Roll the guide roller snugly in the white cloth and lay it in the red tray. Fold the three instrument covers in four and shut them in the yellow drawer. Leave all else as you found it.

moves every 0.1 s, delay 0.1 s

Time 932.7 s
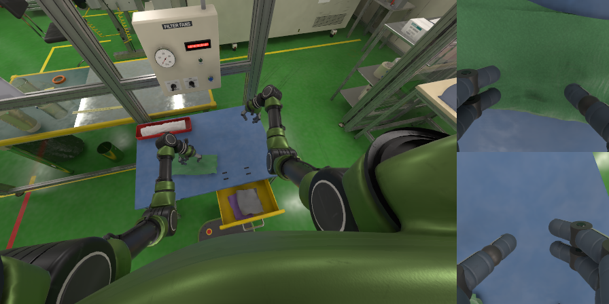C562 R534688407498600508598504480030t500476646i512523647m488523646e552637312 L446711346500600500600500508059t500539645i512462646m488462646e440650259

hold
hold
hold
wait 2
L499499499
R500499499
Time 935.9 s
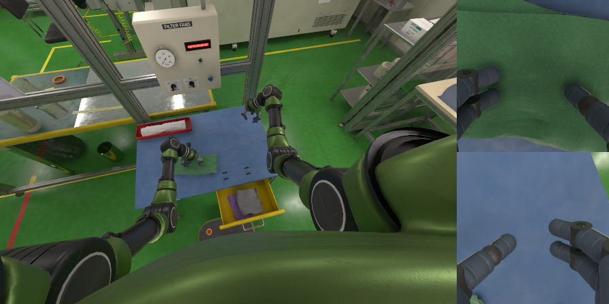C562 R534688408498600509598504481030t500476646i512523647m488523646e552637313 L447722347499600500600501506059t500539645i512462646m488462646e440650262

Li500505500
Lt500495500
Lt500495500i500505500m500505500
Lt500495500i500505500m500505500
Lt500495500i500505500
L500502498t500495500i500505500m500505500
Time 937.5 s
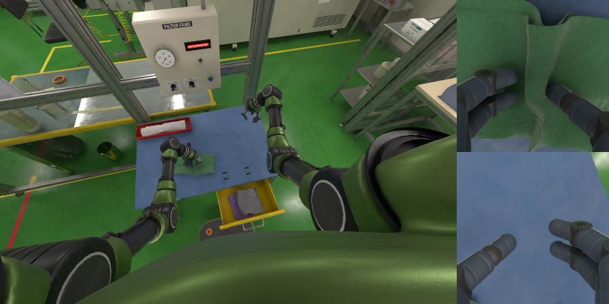C562 R534688408498600509598504481030t500476646i512523647m488523646e552637313 L447722347500600500600500506022t500518645i512480646m488479646e440650262

Lt500496500i500504500m500504500
Lt500495500i500504500
Lt500495500i500504500m500504500
L499502498t500499500i500504500m500504500
Lt500501500i500504500m500504500
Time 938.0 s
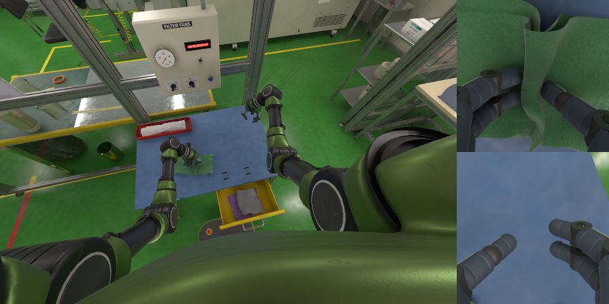C562 R534688408498600509598504481030t500476646i512523647m488523646e552637313 L447722347500600501600500506014t500514646i512483646m488483646e440650262

L499503498i500505500m500504500
Li500505500m500504500
Li500505500m500504500
Li500505500m500505500
Li500501500m500505500
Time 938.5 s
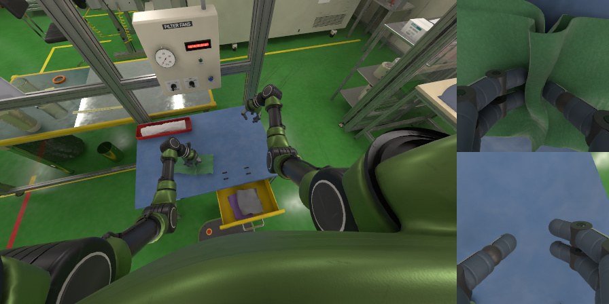C562 R534688408498600509598504481030t500476646i512523647m488523646e552637313 L447722347500600501600500506012t500517646i512487647m488488647e440650262

L500502498m500505500
Lm500506500
L500503498
Lt500493498i500505498m500505498
Lt500483493i500513495m500511495
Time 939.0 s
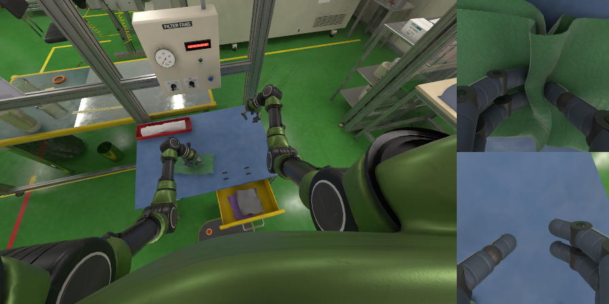C562 R534688408498600509598504481030t500476646i512523647m488523646e552637313 L447722347500600500600500506010t500517646i512488647m488491647e440650262

Lt500474487i500519491m500518490
L500502498t500476486i500518491m500519490
Lt500479488i500517492
Lt500480489
hold
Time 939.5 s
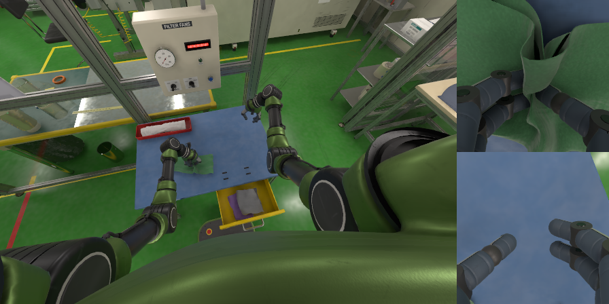C562 R534688408498600509598504481030t500476646i512523647m488523646e552637313 L447722347500600500600500506000t500510643i512491645m488494645e440650262

L500503499
Lm500516492
hold
hold
hold
L499502498
hold
hold
hold
L500503499
hold
hold
hold
L499502498
hold
hold
L500503498
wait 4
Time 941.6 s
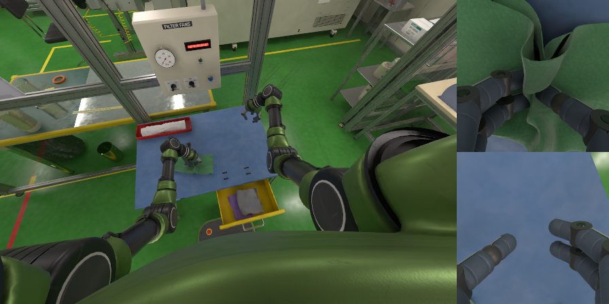C562 R534688408498600509598504481030t500476646i512523647m488523646e552637313 L447722347500600501600500506000t500510643i512491645m488494645e440650262

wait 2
L500491499
L500482498
L500474498
L500470498
L500469498
L500468499
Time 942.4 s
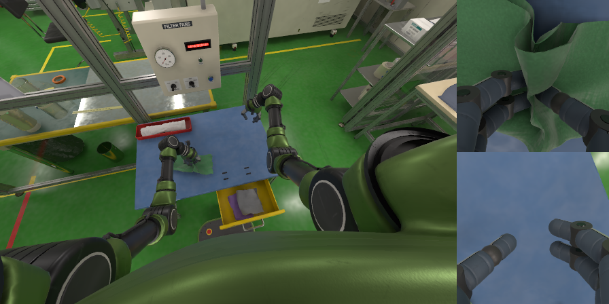C562 R534688408498600509598504481030t500476646i512523647m488523646e552637313 L447714347500600500600500506000t500510643i512492645m488495645e440650259

L501469498499500500500
L501469498
L502469498
L502469498500499499500
L503469497
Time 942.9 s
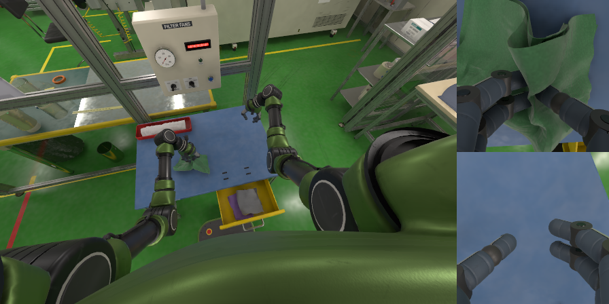C562 R534688408498600509598504481030t500476646i512523647m488523646e552637313 L447701346500600500600500506000t500510643i512492645m488495645e441650259

L504470496500499498500
L505470495500498498500
L506471495500498498500
L507474493501498498500
L510478491501498498500
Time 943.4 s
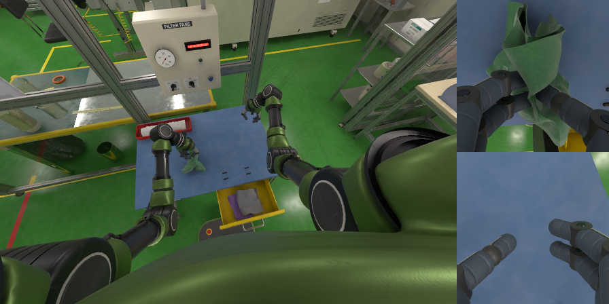C562 R534688408498600509598504481030t500476646i512523647m488523646e552637313 L449689345502600500600498509000t500510643i512492645m488495645e441650259

L514483488500498497500
L517488485500497497500
L520492483500497497500
L521495481501497497500
L523496480501497496500
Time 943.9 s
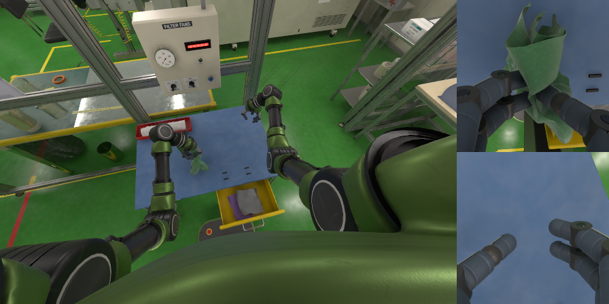C562 R534688408498600509598504481030t500476646i512523647m488523646e552637313 L456683340506600501599494512000t500510643i512492645m488495645e442652253

L523497479501496496500
L523498480500496496500
L523498480500496496500
L523498480500497496500
L522497481501497496500
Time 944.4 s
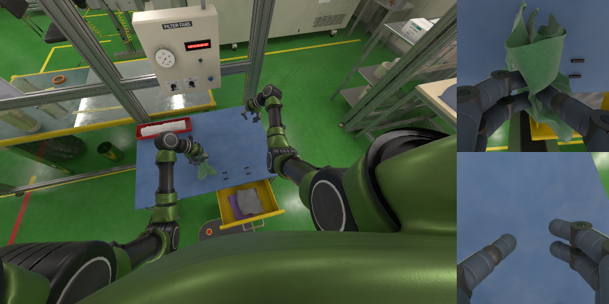C562 R534688408498600509598504481030t500476646i512523647m488523646e552637313 L466682332511599502598489517000t500510643i512492645m488495645e444653244

L515498486
L508499491
hold
hold
hold
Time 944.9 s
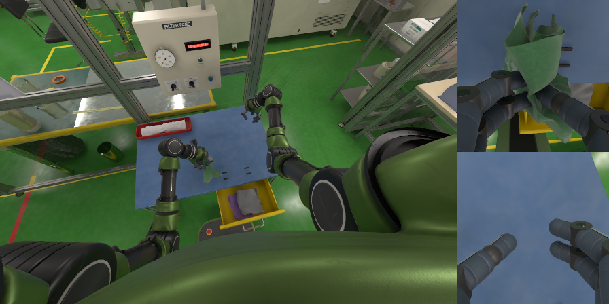C562 R534688408498600509598504481030t500476646i512523647m488523646e552637313 L471681328514599503597486520000t500510643i512492645m488495645e444654240

hold
hold
hold
hold
hold
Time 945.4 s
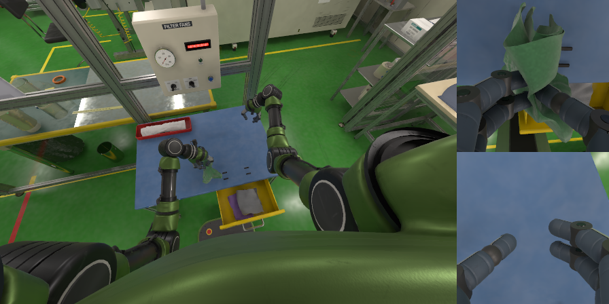C562 R534688408498600509598504481030t500476646i512523647m488523646e552637313 L471681328514599503597486519000t500510643i512492645m488495645e444654240

hold
hold
hold
hold
L500499499
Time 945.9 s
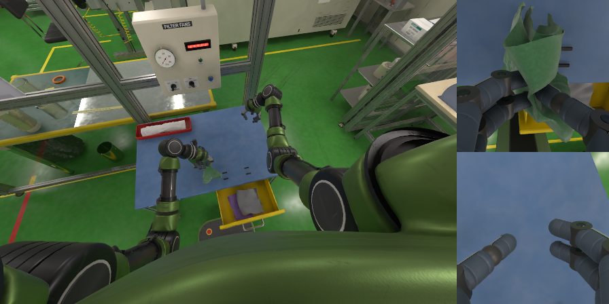C562 R534688408498600509598504481030t500476646i512523647m488523646e552637313 L471681328514599503597486519000t500510643i512492645m488495645e444654240

hold
hold
hold
hold
hold
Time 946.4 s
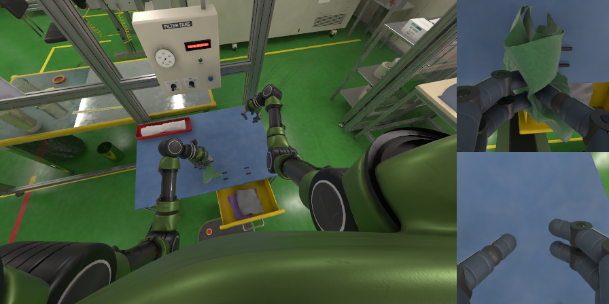C562 R534688408498600509598504481030t500476646i512523647m488523646e552637313 L471681328514599503597486519000t500510643i512492645m488495645e444654240

hold
L507499493500499499500
L515499486501499497500
L522500480501499496500
L524500479501499495500
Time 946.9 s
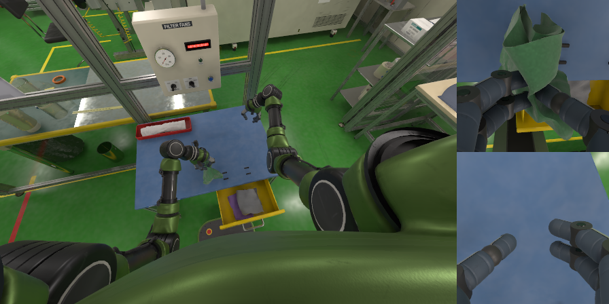C562 R534688408498600509598504481030t500476646i512523647m488523646e552637313 L475681325516599504597484520000t500510643i512492645m488495645e444654236

L524500479501499495500
L523499479501498494500
L523499479501498494500
L523499480501498494500
L524500480501499495500
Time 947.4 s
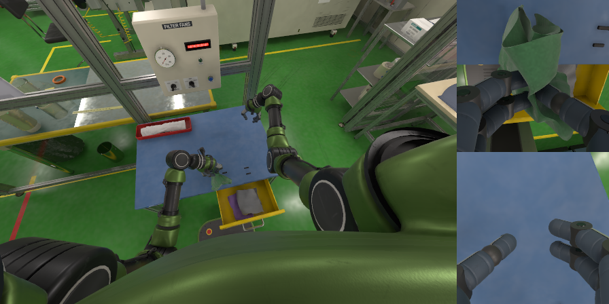C562 R534688408498600509598504481030t500476646i512523647m488523646e552637313 L485681317523597505595476522000t500510643i512492645m488495645e443654227

L525501481501499495500
L526501482501499494500
L526502483501500493500
L526503485502500493500
L527503485502500493500
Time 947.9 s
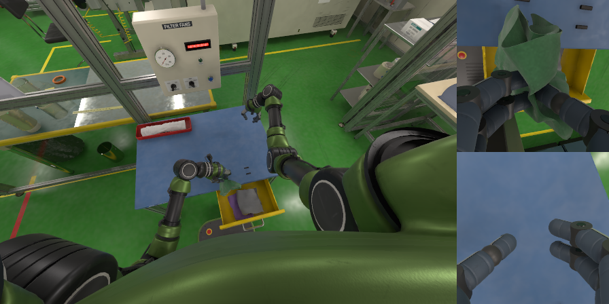C562 R534688408498600509598504481030t500476646i512523647m488523646e552637313 L496682310531595507592468523000t500510643i512492645m488495645e441653220

L527503486502500493500
L528503486502500493500
L527504486502500493500
L527504486502500494500
L527505486501500493500
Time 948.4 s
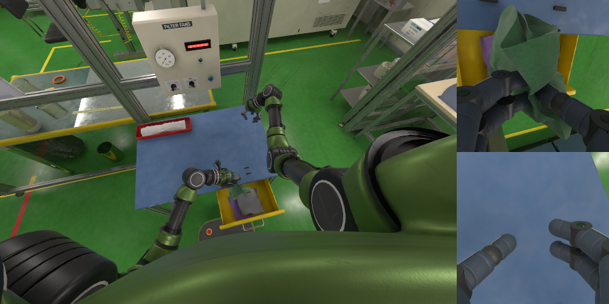C562 R534688408498600509598504481030t500476646i512523647m488523646e552637313 L508684305539591510589459522000t500510643i512492645m488495645e437653216

L527505487501500493500
L527507489502500492500
L526510490502500492500
L525514491502500492500
L524516492502500492500
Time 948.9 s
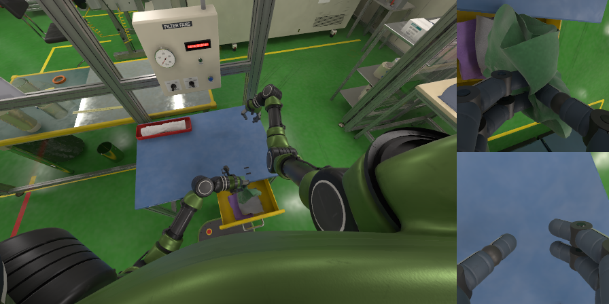C562 R534688408498600509598504481030t500476646i512523647m488523646e552637313 L519687301549587511584450521000t500510643i512492645m488495645e434652216

L524517493502500491500
L524518494503500491500
L524518494503500491500
L524518494503500491500
L524518494502500491500
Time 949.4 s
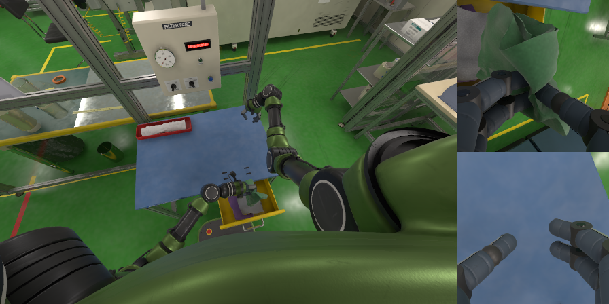C562 R534688408498600509598504481030t500476646i512523647m488523646e552637313 L530695298559580514577439519000t500510643i512492645m488495645e433652217

L523518495502500491500
L524518495502500491500
L522517495502500491500
L516512495
L508506497
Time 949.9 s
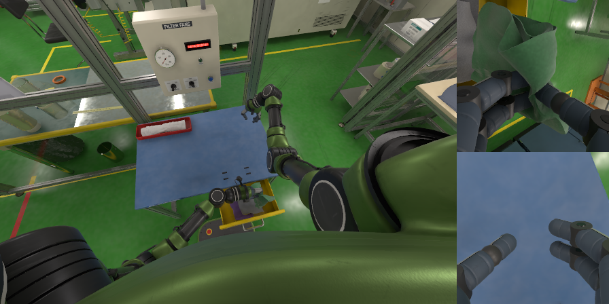C562 R534688408498600509598504481030t500476646i512523647m488523646e552637313 L539702297568571516569430517000t500510643i512492645m488495645e434653221

hold
hold
hold
hold
hold
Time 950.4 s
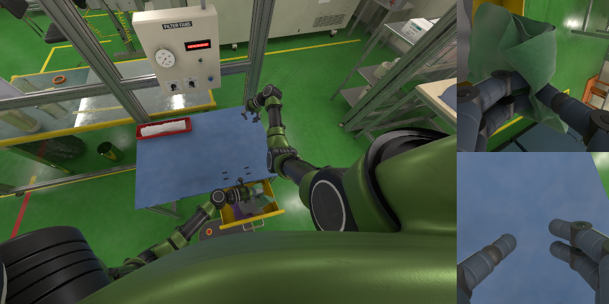C562 R534688408498600509598504481030t500476646i512523647m488523646e552637313 L540702297569571516569429517000t500510643i512492645m488495645e434653222

hold
hold
hold
hold
hold
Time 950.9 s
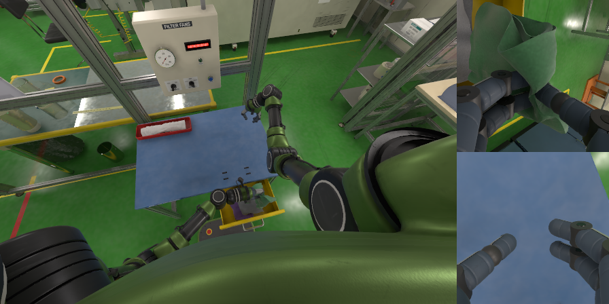C562 R534688408498600509598504481030t500476646i512523647m488523646e552637313 L540702297569571516569430517000t500510643i512492645m488495645e434653222

hold
hold
L503505499500500499500
L506511499501500498500
L508516499501500497500
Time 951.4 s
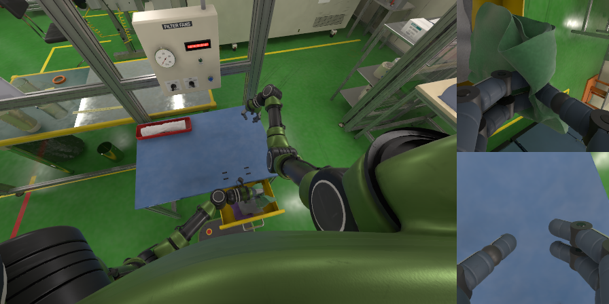C562 R534688408498600509598504481030t500476646i512523647m488523646e552637313 L541704297569570516568429517000t500510643i512492645m488495645e435653223

L508518499
L508518499501500497500
L509518499
L508519499501500497500
L507519499
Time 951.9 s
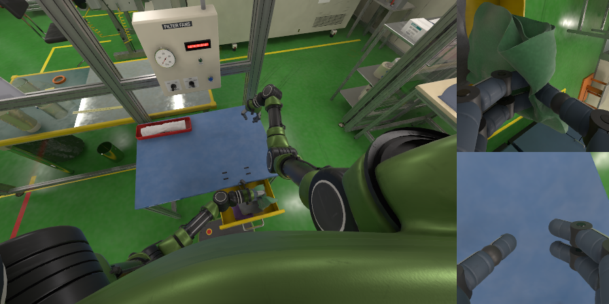C562 R534688408498600509598504481030t500476646i512523647m488523646e552637313 L545712297572567517565426516000t500510643i512492645m488495645e438654226

L504518499501500498500
L501517498
L497515497
L493513497500500499500
L488511496
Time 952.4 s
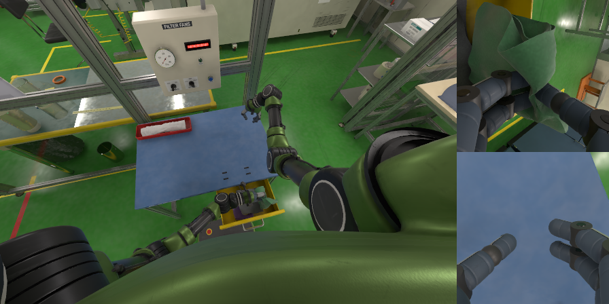C562 R534688408498600509598504481030t500476646i512523647m488523646e552637313 L545718296573566518564425515000t500510643i512492645m488495645e440654229

L485509495500500500500
L483507494500500501500
L482506494
L482507495500500502500
L482509495
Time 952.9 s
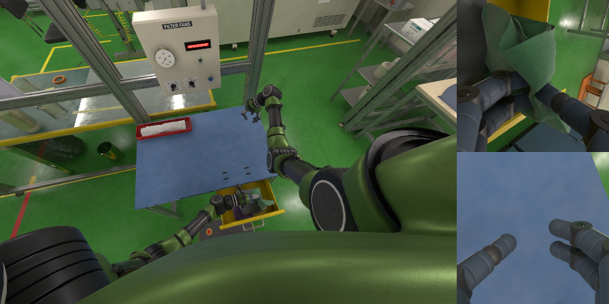C562 R534688408498600509598504481030t500476646i512523647m488523646e552637313 L538722294573567518565425516000t500510643i512492645m488495645e438654226

L483510495499500502500
L483511495499500502500
L483511495
L484511495500500502500
L489507496
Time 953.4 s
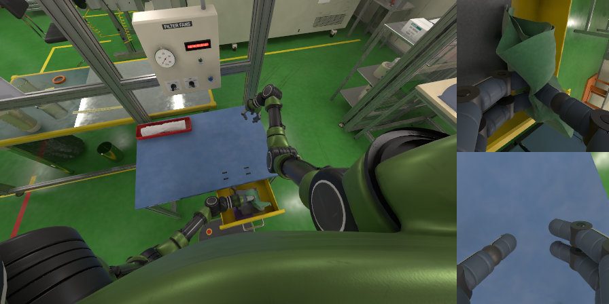C562 R534688408498600509598504481030t500476646i512523647m488523646e552637313 L531727293571569517567427516000t500510643i512492645m488495645e436653223

hold
hold
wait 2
L499500499
L495504498
L491508497500500501500
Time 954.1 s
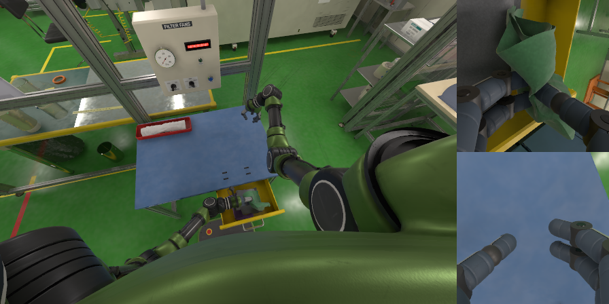C562 R534688408498600509598504481030t500476646i512523647m488523646e552637313 L529728292570569517567428516000t500510643i512492645m488495645e436653222

L488511496
L487511496499500502500
L487511496
L487511496499499502500
L487512496500499502500
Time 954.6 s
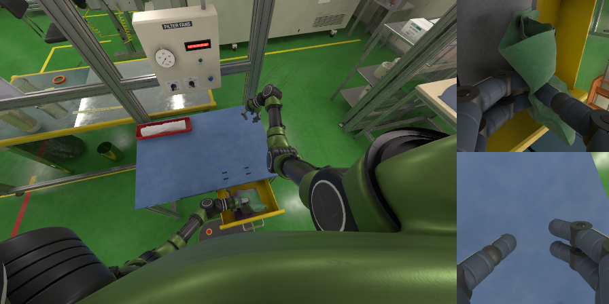C562 R534688408498600509598504481030t500476646i512523647m488523646e552637313 L525732291569571516569429517000t500510643i512492645m488495645e436653221

L487512496500500502500
L487512496500500502500
L488512497499500503500
L488513496499500503500
L489513496499500503500
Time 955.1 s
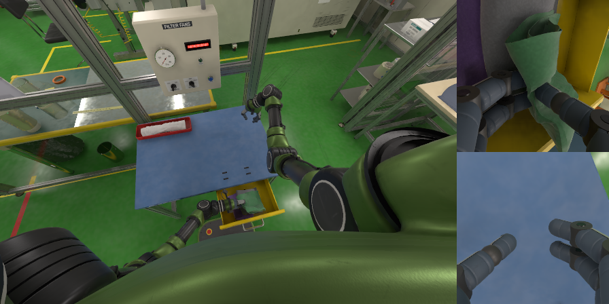C562 R534688408498600509598504481030t500476646i512523647m488523646e552637313 L519738290566573516571432518000t500510643i512492645m488495645e437653221

L488513496500500503500
L489512497500500503500
L492508497
hold
hold
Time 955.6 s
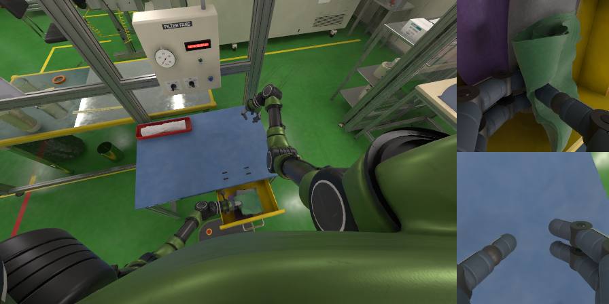C562 R534688408498600509598504481030t500476646i512523647m488523646e552637313 L515742289564575516573434518000t500510643i512492645m488495645e438653221

hold
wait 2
L499501499499500502500
L499503500499500503500
L498504499499500504500
L498505499499500505500
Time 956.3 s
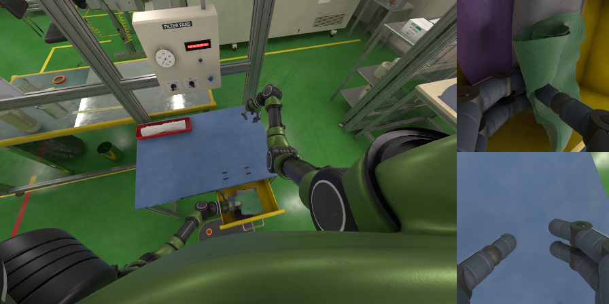C562 R534688408498600509598504481030t500476646i512523647m488523646e552637313 L515743289562577515575437519000t500510643i512492645m488495645e437653221

L498504499499500505500
L498504499499500505500
hold
hold
hold
